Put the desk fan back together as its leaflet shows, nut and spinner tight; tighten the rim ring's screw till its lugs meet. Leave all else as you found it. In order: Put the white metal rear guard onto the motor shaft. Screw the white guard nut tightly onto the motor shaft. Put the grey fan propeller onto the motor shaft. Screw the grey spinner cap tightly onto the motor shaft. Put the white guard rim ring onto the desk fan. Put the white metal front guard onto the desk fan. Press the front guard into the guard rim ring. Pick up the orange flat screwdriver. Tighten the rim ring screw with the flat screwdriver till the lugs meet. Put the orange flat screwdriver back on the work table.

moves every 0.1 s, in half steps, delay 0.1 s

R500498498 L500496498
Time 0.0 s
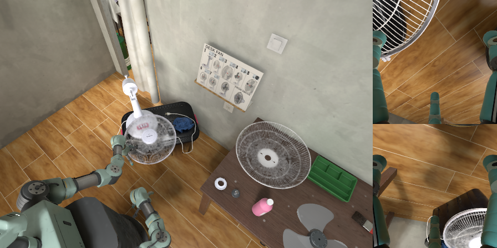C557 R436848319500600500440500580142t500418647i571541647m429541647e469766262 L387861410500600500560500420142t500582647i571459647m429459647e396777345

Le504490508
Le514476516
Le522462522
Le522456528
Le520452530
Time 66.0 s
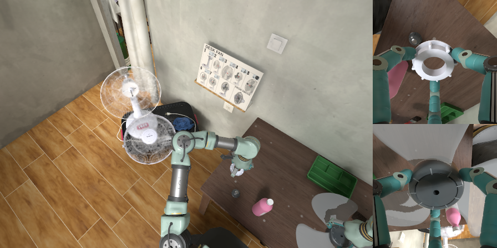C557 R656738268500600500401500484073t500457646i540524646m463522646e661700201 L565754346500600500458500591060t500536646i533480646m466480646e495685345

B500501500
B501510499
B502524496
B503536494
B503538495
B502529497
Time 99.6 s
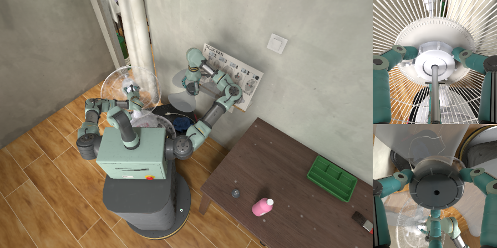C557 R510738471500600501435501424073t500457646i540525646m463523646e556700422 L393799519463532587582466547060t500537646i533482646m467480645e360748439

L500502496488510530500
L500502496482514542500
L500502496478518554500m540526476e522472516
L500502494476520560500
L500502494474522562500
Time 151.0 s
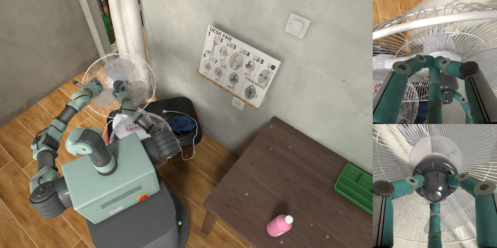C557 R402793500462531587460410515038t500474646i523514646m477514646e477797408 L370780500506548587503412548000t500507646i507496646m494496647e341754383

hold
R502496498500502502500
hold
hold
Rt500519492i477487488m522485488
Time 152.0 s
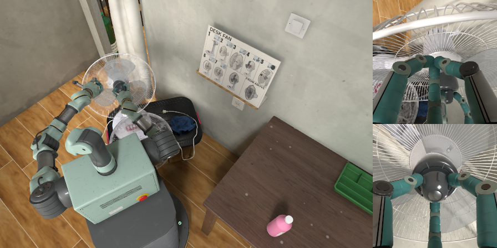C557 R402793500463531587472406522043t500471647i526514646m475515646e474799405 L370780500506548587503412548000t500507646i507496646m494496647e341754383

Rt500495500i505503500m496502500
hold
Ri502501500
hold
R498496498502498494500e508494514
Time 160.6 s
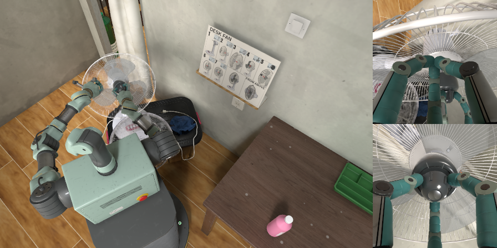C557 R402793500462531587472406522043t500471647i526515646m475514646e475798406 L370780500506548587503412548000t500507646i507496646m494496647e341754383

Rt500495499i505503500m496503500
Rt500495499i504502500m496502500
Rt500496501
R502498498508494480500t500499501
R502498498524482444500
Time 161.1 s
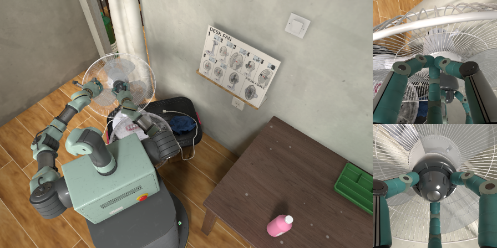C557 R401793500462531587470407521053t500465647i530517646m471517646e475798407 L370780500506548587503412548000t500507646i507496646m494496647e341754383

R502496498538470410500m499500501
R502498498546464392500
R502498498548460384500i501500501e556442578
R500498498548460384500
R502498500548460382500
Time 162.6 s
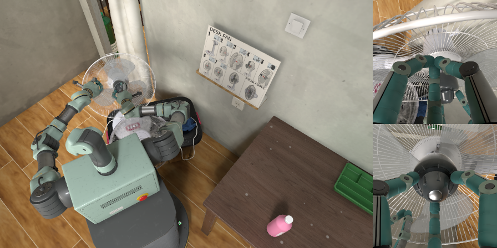C557 R402793500463529588492594466054t500465647i531517647m470517647e493763442 L370780500506548587503412548000t500507646i507496646m494496647e341754383

R500498498548460384500
R500498498548460382500
R500496498550460382500
R500496498550460382500e474432530
R500496498550460384500
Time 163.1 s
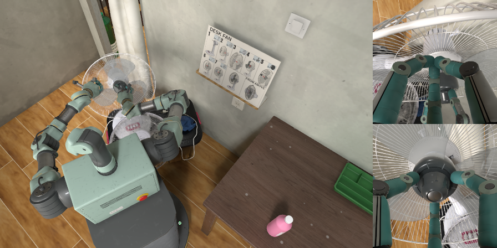C557 R402793500462529588571570508054t500465647i531517647m470517647e490750449 L370780500506548587503412548000t500507646i507496646m494496647e341754383

R500496498548460384500
R500496498548462384500
R500496498550462382500e454426522
R500496498550460382500
R500496498540468402500
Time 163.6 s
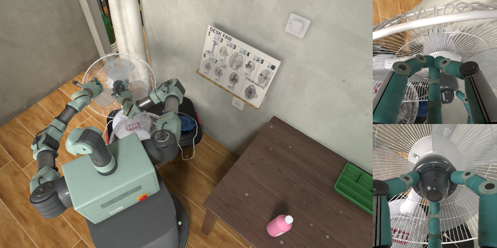C557 R402793500461529587589488544054t500465647i531517647m470517647e482735453 L370780500506548587503412548000t500507646i507496646m494496647e341754383

R500494500526480438500
R500496498
hold
hold
hold
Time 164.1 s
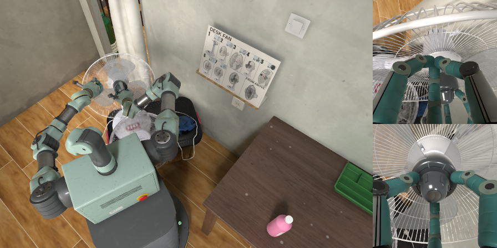C557 R402793500462530587578460548054t500465647i531517647m470517647e479731454 L370780500506548587503412548000t500507646i507496646m494496647e341754383

hold
hold
hold
R498498496
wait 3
Rt500505500i496498500m505498500
Ri495497500m505497500
Rt500506500i495497500m505497500
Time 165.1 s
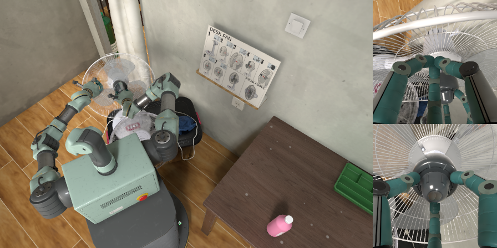C557 R402793500462530587578460548047t500469647i528516647m473516647e479731454 L370780500506548587503412548000t500507646i507496646m494496647e341754383

Rt500506500i495497500m505497500
Rt500501500i498499500m501500500
Rt500513494i483490492m517490492
Rt500526487i468482480m532481480
Rt500535480i459477469m541476468
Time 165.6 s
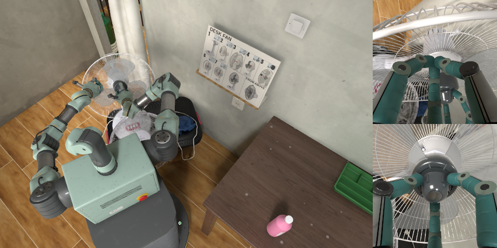C557 R402793500461530587578460548041t500472646i525514647m475514647e479731454 L370780500506548587503412548000t500507646i507496646m494496647e341754383

R500496496496502506500t500533481m541477469
R500496496484512538500i460478471m540477470
R502496496468526576500t500532482
R502496496458536604500
R502496496452540616500
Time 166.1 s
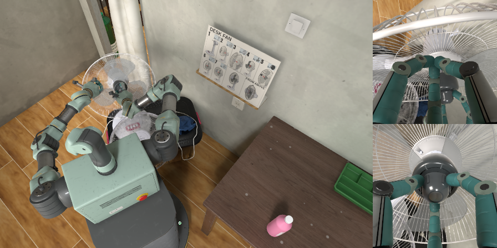C557 R401793500462530587591495542039t500474645i525513646m476514646e483737453 L370780500506548587503412548000t500507646i507496646m494496647e341754383

R502496496450540618500
R502496496450540620500
R502498496450540620500e524568474
R502498496452540620500
R500498496450542620500
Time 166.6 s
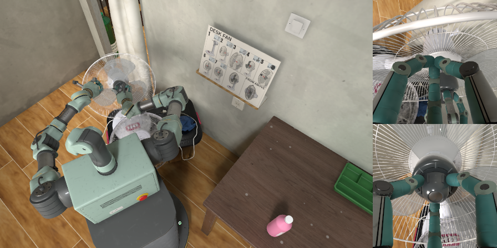C557 R401793500462529588566575503039t500474645i525513646m476514646e490751448 L370780500506548587503412548000t500507646i507496646m494496647e341754383

R500498496450542620500
R500498496450542620500e508564466
R500498496452542620500
R500498496452542622500
R500498496452542622500
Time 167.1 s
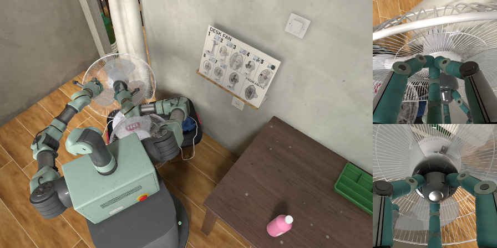C557 R402793500464529588483591463039t500474645i525513646m476513646e492764441 L370780500506548587503412548000t500507646i507496646m494496647e341754383

R500498496450540622500i459479471m540478471e496566458
R500498496450540620500
R500498496450542620500
R498498496450542618500
R498498496450542620500e474564442
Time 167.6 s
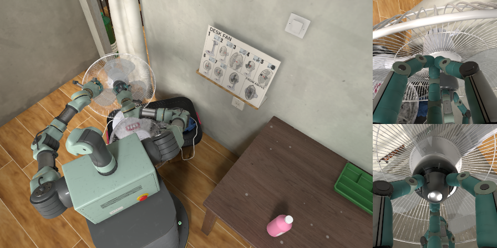C557 R402793500463531588415527455039t500474645i525513646m476514646e491778431 L370780500506548587503412548000t500507646i507496646m494496647e341754383

R500496496452540616500
R500496496458536602500
R500496496466530586500
R500496496470526574500
R500496496472524568500
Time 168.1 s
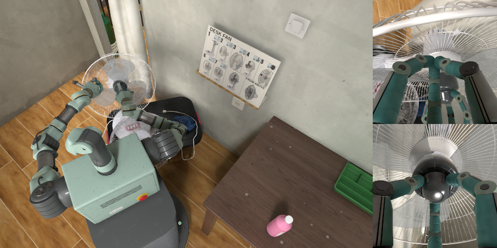C557 R402793500463531587414452480039t500474645i525513646m476514646e486789420 L370780500506548587503412548000t500507646i507496646m494496647e341754383

R500496496472524566500e468530466
R500496496472524564500t500531483i458480470m540478470
R500496496472524564500
R500496496472524566500
R500496496472524566500i457483470m537475471
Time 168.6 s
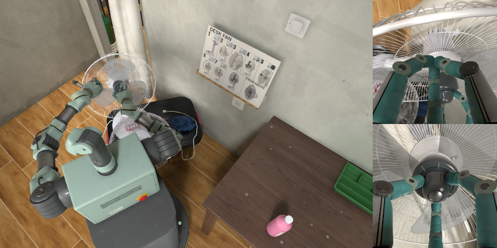C557 R402793500463532587445417506039t500474645i526511646m479517646e480795412 L370780500506548587503412548000t500507646i507496646m494496647e341754383

R500496496474522562500
R500496496482516544500
Ri454486470m534471472 Lt500497498
R500496498500500500500i453489470m531468472 L500496496
hold
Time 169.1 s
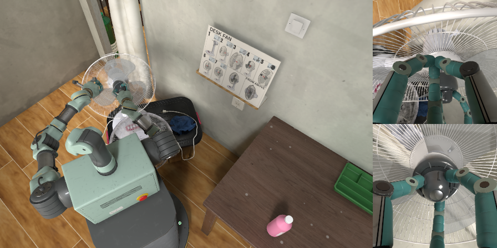C557 R402793500463532587470407521038t500475645i528508646m482520645e475798407 L370780500506548587503412548000t500508646i507497646m494496647e341754383

Ri452491469m530466471
hold
hold
Rt501529485
Rt500515494i473493488m518484489 Lt500506502i503497501m497498501
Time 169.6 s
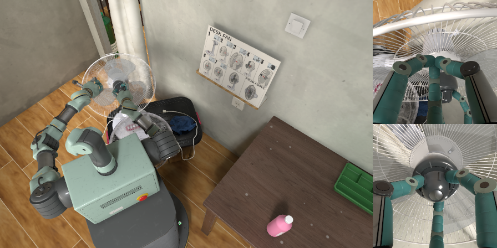C557 R402793500463532587466408519038t500474645i528509646m481518645e476798407 L370780500506548587503412548000t500508646i507497646m494496647e340754383

R502496496t500499500i500500501m501500500 L502498494t500534508i529482508m470482508
Rt500498500i501501500m499501500 L502496494t500567504i555466504m443466504
Rt500498500i501502500m497500500 L504494488t500561499i557465498m441465497
R500496496t500497500i501503500m497500500 L514484462t500544492i542475491m461478492
R502496494t500491500i505507500m489502500 L528474432t500519493i519489493m482490492
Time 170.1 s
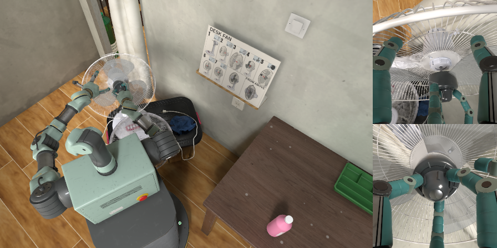C557 R402793500463532587467408520045t500471645i531510646m479520646e476798407 L371780498506548587503413548138t500578650i566462650m435461650e340755382

R504494488t500482501i512512500m482505501 L538466410t500507497i506497497
R506490480t500476501i522517500m476508501 L544462400t500499499
R510486468t500473501i531523498m475511501 L546462396m489498495
R514484456t500473500i537524494m475512500 L542464396498500496500m487498495e478526464
R522484448t500472499i538524489m475513499 L518474400490488482500m489500496
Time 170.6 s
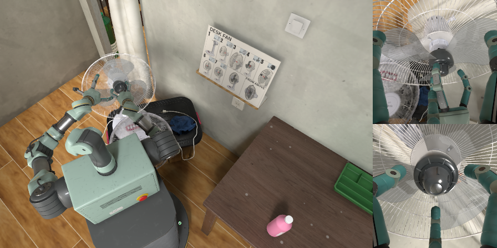C557 R404792496462532587468407520115t500436647i561536646m447532648e477799404 L379773479505548587503412548142t500583646i571459647m430457646e333760374

R528484446500498498500t500483500i529518488m482509499 L490488404480476464500m492501497
R538488452494488494500t500492500i505503500 L458504416468464448500t500499500m500502500
R548492458488474490500t500498500i490493507 L436518428460456438500m503502502
R556498466482464486500i486490509 L422526436456452432500m504501502
R562502472480456484500 L418530438454450430500m503501502
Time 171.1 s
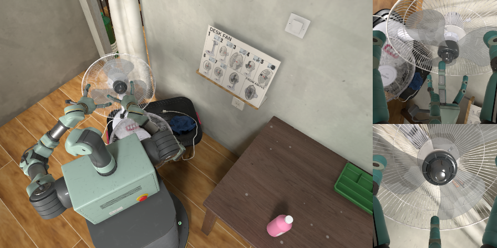C557 R412790486455538580461410521142t500418647i576544644m429541647e490799403 L371775462505564577462430561142t500582646i572459647m427459646e327763366

R564506474478454482500 L418530438454450428500
R564506476478452482500i498499501 L418530438454448428500
R564508474476454484500 L426534440456444432500
R566510474476454484500 L434538442456440436500
R566516472470462486500 L442542442458438440500e474502460
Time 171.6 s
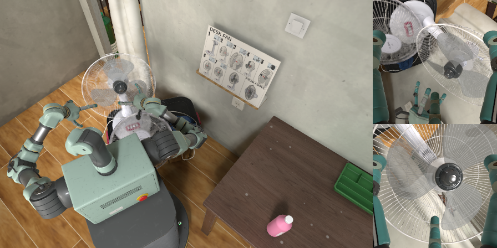C557 R424793480438556555444419519142t500418647i571541646m429541647e518783414 L355783449516580557416481551142t500582646i572459647m429459647e317761356

R566520472464468486500 L446544444458436440500
R564522472462474488500 L448548442458434442500
R562524470462476488500 L450548444456434442500
R558526470462478488500 L450548444456434442500
R556528468462480488500 L454550444458436440500
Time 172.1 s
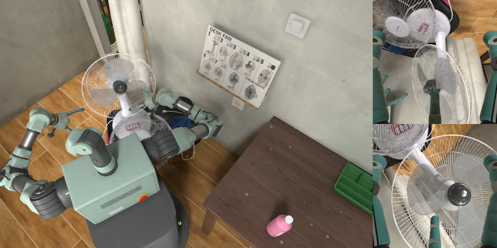C557 R437799474436572526433431526142t500418647i571541646m429541647e533765420 L345793437529586542405530505142t500582646i572459647m429459647e312762346

R554530468462488492500 L460554444458434442500
R552536466462496494500 L470558444458432446500
R550538466464504498500 L476562444456430448500
R548542464466510500500 L480564444456430448500
R548544462466512500500 L482566444456430448500
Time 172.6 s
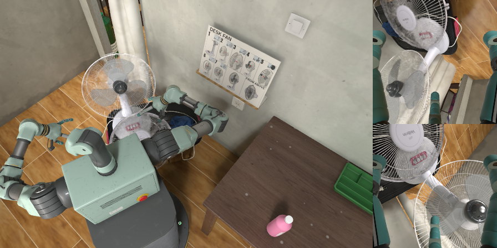C557 R448807467438578504429442540142t500418647i571541646m429541647e539758419 L339806425545583534435556449142t500582646i572459647m429459647e309764335

R546544464466514502500 L482566444456430448500
R546544464466514502500 L484566444456432448500
R544544466468514500500 L484562448460434450500
R530530474478510500500 L488544462472454464500
R516514486488506500500 L492522478484474480500
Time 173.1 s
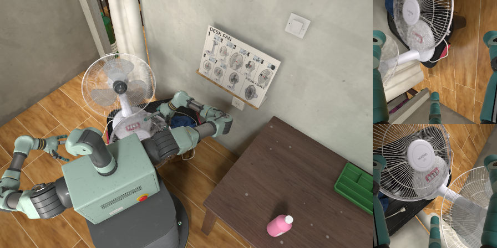C557 R457816460437577492435453559142t500418647i571541646m429541647e543757415 L336819415557574535488550414142t500582646i572459647m429459647e309769324

L498506492
hold
R500498498
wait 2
B500500499
B500501489
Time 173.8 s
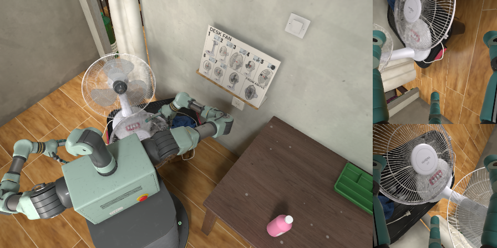C557 R458817459437577492435454561142t500418647i571541646m429541647e544757415 L335820414558574535493548412142t500582646i572459647m429459647e309769324

B501503472
B502505455
B503506447
B503505448
B502504459
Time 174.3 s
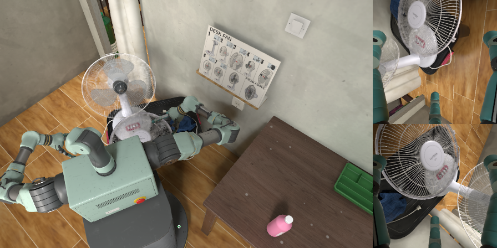C557 R473817455436577500444454569142t500418647i571541646m429541647e553757398 L346820427562574527481548414142t500582646i572459647m429459647e308769343

B501502476
hold
hold
hold
R498498504 L502498498
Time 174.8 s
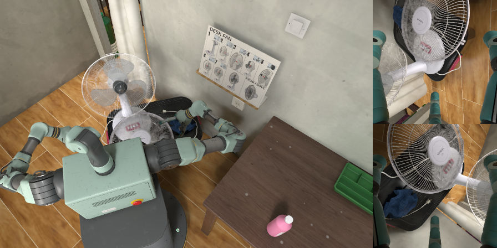C557 R479817452436577504448454572142t500418647i571541646m429541647e555757393 L351820432564574523476548415142t500582646i572459647m429459647e308769348

R492498528500496500500 L512500498500496500500
R486498558500492500500 L526502498498490500500
R480498580498486500500 L534502496498486498500
R478500584498486498500 L536502498498486498500
R482498562 L526500498500490498500
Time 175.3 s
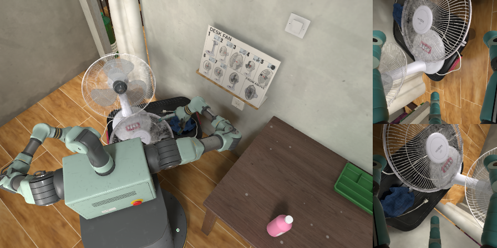C557 R477817462436577500445454570142t500418647i571541646m429541647e546762402 L355821432563574526481547414142t500582646i572459647m429459647e308770347

hold
hold
hold
hold
L500498498
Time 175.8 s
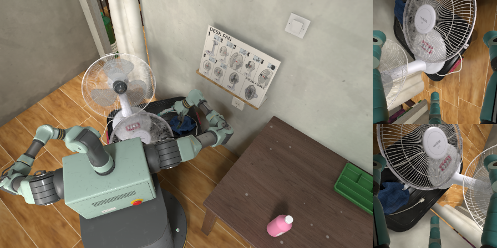C557 R475817468437578498442455568142t500418647i571541646m429541647e543763406 L357821432562573528484547413142t500582646i572459647m429459647e309771346

hold
hold
R502498500 L502498500
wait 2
R500496498
L500498498
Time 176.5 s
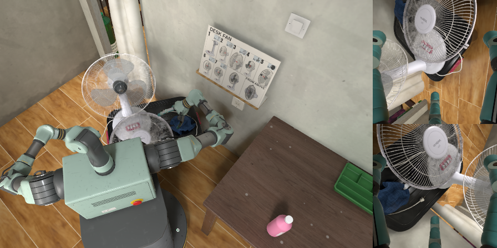C557 R476817468437578498443455568142t500418647i571541646m429541647e543763406 L357821432562573528484547413142t500582646i572459647m429459647e309771346

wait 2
R502500498 L500500498
R500510498e496516502 L500510498e502512504
R500524498e496530502 L500524498e502528504
R500540498e494546504 L500542498e502544504
R500554498e494556502 L500554498e504554504
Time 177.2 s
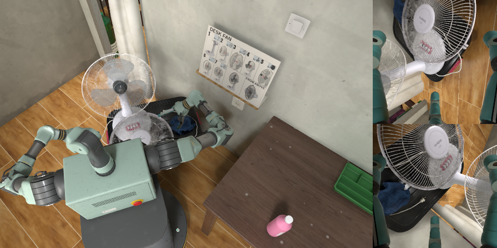C557 R476820468437578498443455568142t500418647i571541646m429541647e543765405 L357824432562573528484547413142t500582646i572459647m429459647e309773346

R500560498e492560502 L500560498e504558504
R500558498e494560502 L500558498e504558504
R500556498e494558504 L500556498e504558504
R500550498e496554504 L500550498e502554504
R500550498e496554504 L500550498e502554504
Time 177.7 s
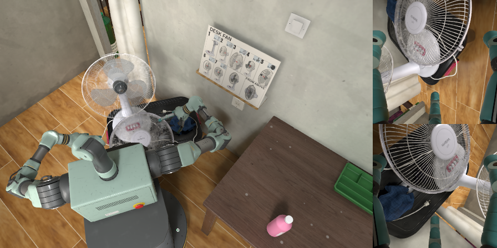C557 R476833468437578498442455568142t500418647i571541646m429541647e542779405 L357837432562573528484547413142t500582646i572459647m429459647e309786346

R500548498e496554504 L500548500e502552504
R500550498e496554504 L498550500e502552504
R500548498e496554504 L500548500e502552504
R500548498e496554504 L500548498e502552504
R500546498e498552504 L500548498e500552502
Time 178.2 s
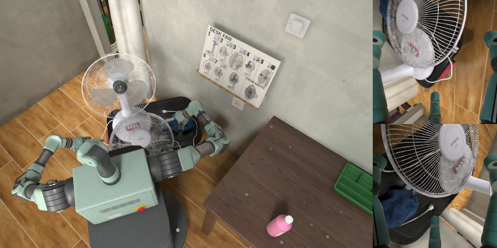C557 R476843468437578498442455568142t500418647i571541646m429541647e542787405 L357847432562573528484547413142t500582646i572459647m429459647e309795346

R500550498e498554504 L500550498e500554502
R500546498e498554504 L500546498e498554502
R500536498e500548504 L500536498e496548504
R500520500 L500520498e498530504
Le500514504
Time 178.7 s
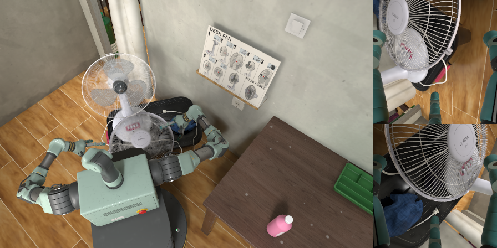C557 R476853468437578498442455568142t500418647i571541646m429541647e543799405 L357857432562573528484547413142t500582646i572459647m429459647e309807346

hold
hold
hold
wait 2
R494532514500498500500 L520524524500498500500
R490564532500496500500 L540552550
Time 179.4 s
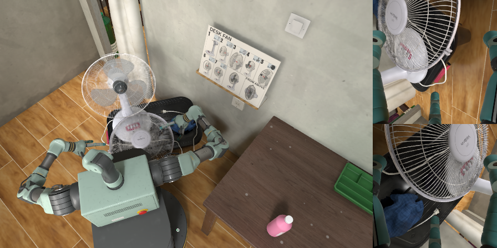C557 R476854468437578498443455568142t500418647i571541646m429541647e542800406 L357858432562573528484547413142t500582646i572459647m429459647e309808347

R486590542 L560574572500498500500
R488592540 L562578574500496500500
R488582528 L552576560
R490572516 L536572542
R488564510 L522570528
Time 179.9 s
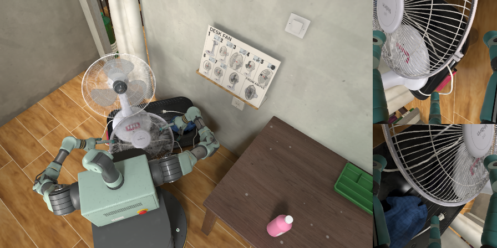C557 R473871476437577496441455567142t500418647i571541646m429541647e527809412 L368872445562573529486547413142t500582646i572459647m429459647e324816360

R488558506 L516566518
R484544502 L516556514
R482528498 L518544510
R478512496 L520526508
R478504494 L522512506
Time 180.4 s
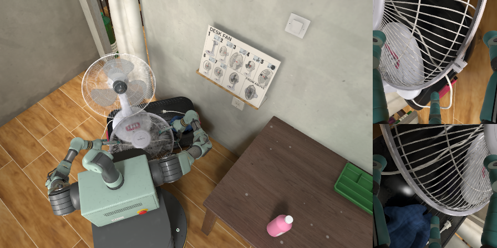C557 R471881477437577497441455567142t500418647i571541646m429541647e520813413 L372885449562573529486547413142t500582646i572459647m429459647e333820365

R480500494 L520502506
R484498494 L518498504
R486498494 L514496502
R486498494 L514496502
Rt500503501
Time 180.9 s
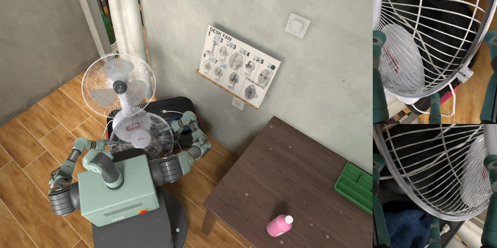C557 R468882476438578497441455567142t500416646i571541646m429541647e520813413 L375886451561574529485547413142t500583646i572459647m428459647e335820366

R490498496500500502500 Lm502499500
Rt500505502
Lt500497502m503499501
Rt500506502m502501500 Lm504499501
Lt500496502
R492492496t500507503m503501501 L508490500t500495502m505498501
R492482494 L508482498
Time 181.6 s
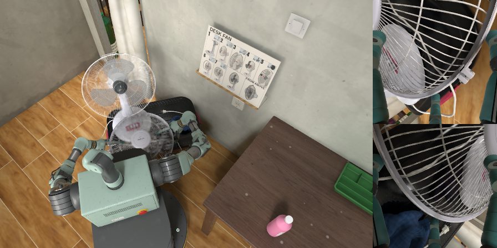C557 R467882476438578496440456566142t500416645i571541646m428541646e520813413 L375886451561574529485546413142t500584646i572459647m427460646e335820367

R492468492t500507503 L510466496t500495502
R492454490t500507503 L510452492t500495502m505499502
R490442488t500507503m503500501 L510440492t500494502m506499502
R490432486t500508503m504500501 L510430490
R490426484 L510424490
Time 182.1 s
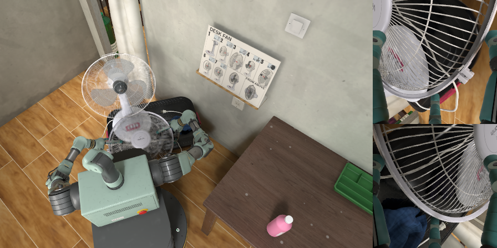C557 R467875475438579497440456566142t500416646i571541646m428541646e526810411 L375879449560574529485546413142t500583646i572459647m427459646e329818364

R492422484 L510420488t500494502
R492434486t500509503m504500502 L510432490m507500502
R490456490 L510456492
Rm505499502 L510478496
R490490496
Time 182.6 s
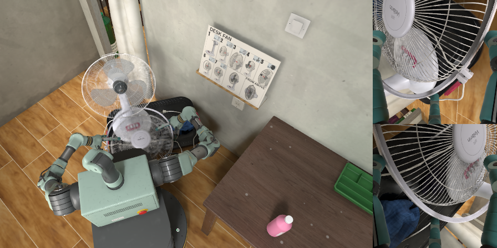C557 R468863472438579497440456566142t500417647i571541646m428542646e532806410 L375867447560574529485546413142t500583646i572459647m428458646e324814362

Lt500494502
Lm507501503
Rt500509503 B499501500
Lm508502503 B493504507
Rm506498502 L510494500t500494502 B481511520
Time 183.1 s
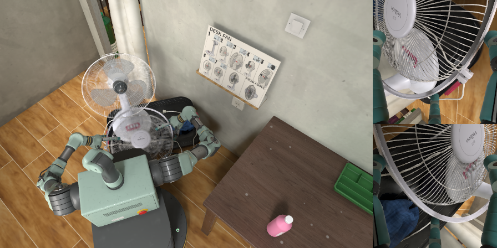C557 R467863472438579496439456566142t500418647i571541646m428542646e532806410 L375867446560574529485546412142t500582646i572459647m428458646e323814360

B468519534
Lm508502503 B457525544
B451528551
Lm509502503 B450529552
B453527549
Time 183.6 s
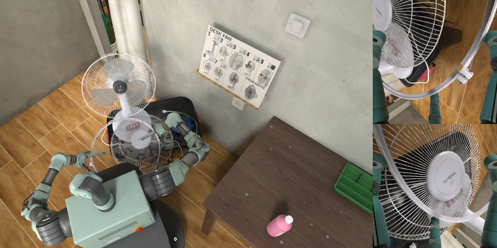C557 R439862450440579486430456555142t500418647i571541646m428542646e513806400 L352866410555574539500547412142t500582646i572459647m428458646e315814317

Lt500493502 B460523542
Rm506497502 B471517531
Lm509503503 B485509517
Rt500509502m506497503
hold
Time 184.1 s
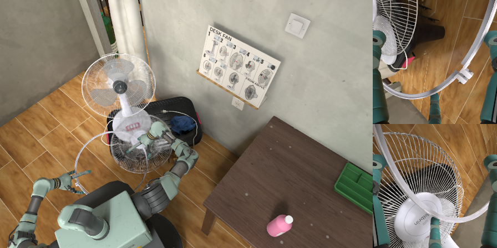C557 R424862435442579481425456548142t500417646i571541646m429541646e502806392 L341867387551574544508547412142t500582646i572459647m429458646e314814291

hold
Rt500510503m507497503 Lt500493503
hold
hold
Rt500510504 Lm510503503
